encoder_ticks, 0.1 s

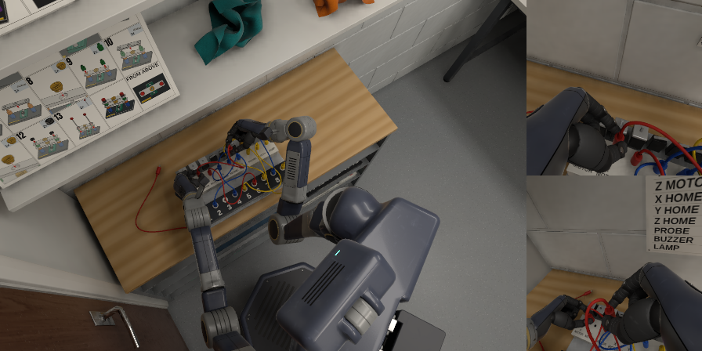R joints -2 27 56 112 32 -105 2, 462 -319 259, 32 65 -69, 90 -44 0, 1, tips 15 36 124, 16 59 125, 7 45 63, -10 43 56, -22 42 51. L joints -27 39 -26 52 9 -36 68, 557 -236 101, 0 -69 -73, -100 -3 3, 2, tips 15 -34 124, 16 -57 125, 7 -45 63, -10 -43 56, -22 -42 51. Torso joints 638. Base. Camera 156 74 1444, 15 -29 -95, -88 -47 1
2025,2356,2688,3327,2411,852,2071,1,15,36,124,16,59,125,7,45,63,-10,43,56,-22,42,51,1745,2494,1750,2643,2145,1644,2826,2,15,-34,124,16,-57,125,7,-45,63,-10,-43,56,-22,-42,51,638,0,0,2048

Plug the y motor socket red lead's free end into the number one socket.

2061,2379,2680,3304,2400,842,2052,0,17,52,119,19,44,120,7,45,63,-11,42,56,-22,42,51,1740,2486,1754,2612,2142,1688,2828,0,17,-51,118,19,-39,118,7,-45,63,-10,-43,56,-21,-41,51,638,0,0,2048
